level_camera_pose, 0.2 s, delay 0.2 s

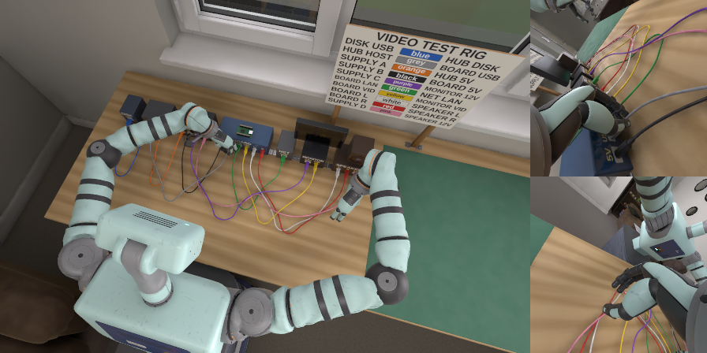R 224 889 247, 0 100 0, -74 0 -67, 30, tips 13 18 104, 20 60 105, 6 61 105. L -151 997 510, 1 100 4, -95 0 31, 2, tips 15 -32 104, 20 -46 106, 6 -48 105. Base. Camera 1792, -1 93 38, 100 1 0
R556722312500600500426500433030t500500500i500500500m500500500 L462749377501600504405500531002t500500500i500500500m500500500 B500500500

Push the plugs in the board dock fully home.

L462749376501600504405500531000t498499499i500503499m500501500
